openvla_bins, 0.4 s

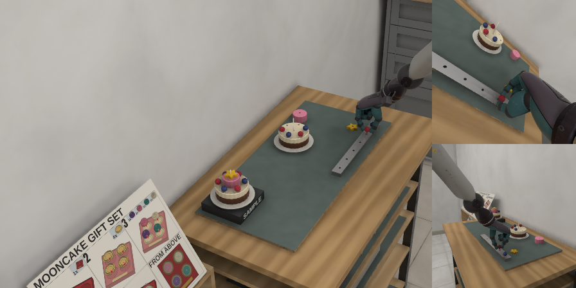R 480 -50 2010, 8 82 57, -83 -27 49, 6, tips 15 32 124, 16 61 125, 7 44 66, -10 41 58, -21 40 53. Camera 1191, -8 -82 -57

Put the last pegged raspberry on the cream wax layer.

87 111 123 127 115 119 0 128 128 128 128 128 128 128 129 126 127 129 126 128 129 127
